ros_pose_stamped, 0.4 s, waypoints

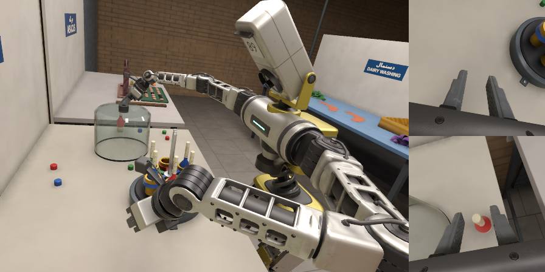R 516 -661 147, 64 0 -77, -1 -100 0, 40. L 474 202 171, 32 -56 -77, -87 -50 0, 30. Base. Camera 525 645 571, -32 -86 -39, -95 28 16
right_pose: {position: {x: 0.5158, y: -0.6615, z: 0.1466}, orientation: {x: -0.940, y: 0.004, z: -0.342, w: 0.000}}
right_gripper: {position: 0.0397}
left_pose: {position: {x: 0.4745, y: 0.2016, z: 0.1713}, orientation: {x: 0.813, y: -0.472, z: 0.296, w: 0.172}}
left_gripper: {position: 0.0298}
base: {forward: 0.0000, left: 0.0000, turn_left: 0.000}

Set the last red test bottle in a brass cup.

right_pose: {position: {x: 0.5158, y: -0.6617, z: 0.1371}, orientation: {x: -0.940, y: 0.004, z: -0.342, w: 0.000}}
right_gripper: {position: 0.0064}
left_pose: {position: {x: 0.4745, y: 0.2016, z: 0.1713}, orientation: {x: 0.812, y: -0.472, z: 0.296, w: 0.172}}
